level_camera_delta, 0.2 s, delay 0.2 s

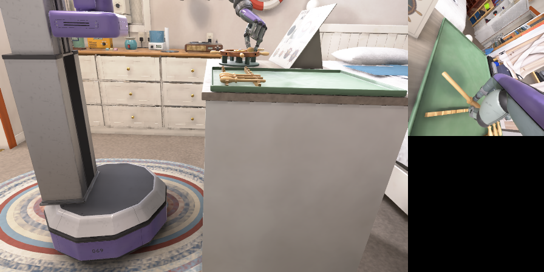R 180 59 995, -19 96 -23, 78 0 -62, 0, tips 15 38 121, 16 63 122, 7 32 71, -8 28 65, -17 31 57. Base. Camera 1020, 1 39 92, 100 -2 0

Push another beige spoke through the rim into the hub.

R568501592501420499501t502513495i501487497m500501499r499501498l501500501 B500500500
